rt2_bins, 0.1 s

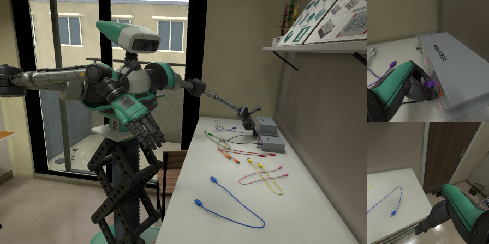R 416 -336 321, 15 44 -88, 94 -34 -1, 96, tips 15 -12 123, 21 106 124, 4 106 125, -13 107 122, -28 104 102. L 434 762 38, 48 22 -85, 43 -90 1, 6, tips 10 -35 122, 15 -65 126, 6 -45 63, -10 -43 56, -22 -42 51. Base. Camera 852 -859 568, -50 81 -29, 84 54 5

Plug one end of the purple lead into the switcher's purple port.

0 128 128 128 128 128 128 0 128 128 128 128 128 128 128 128 128 128 128 128 128 128 128 127 128 130 128 128 127 233 128 129 128 128 127 128 128 128 128 128 128 128 128 128 128 128 128 128
